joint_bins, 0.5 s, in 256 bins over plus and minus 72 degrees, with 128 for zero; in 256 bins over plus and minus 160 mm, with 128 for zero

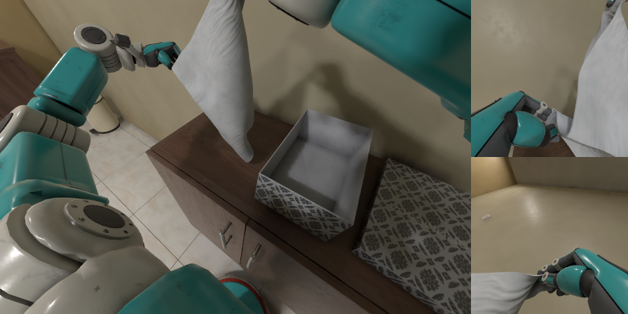R joints 115 -9 -71 77 24 -42 70, 369 228 389, 57 66 -49, 32 37 87, 0, tips 9 29 83, 14 33 83, 3 30 84, -8 28 80, -17 30 72. L joints 26 80 7 70 135 -67 -13, 365 359 240, 30 -75 -59, -92 -6 -39, 0, tips 11 -23 82, 15 -31 82, 3 -29 83, -8 -28 81, -18 -30 72. Torso joints 292. Head 36 49. Camera 114 49 379, 53 38 -75, 58 -81 0

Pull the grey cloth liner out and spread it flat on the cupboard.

134 132 122 131 126 126 138 2 128 128 128 128 128 128 128 128 128 128 128 128 128 128 128 174 132 105 121 105 132 121 0 128 128 128 128 128 128 128 128 128 128 128 128 128 128 128 128 128 128
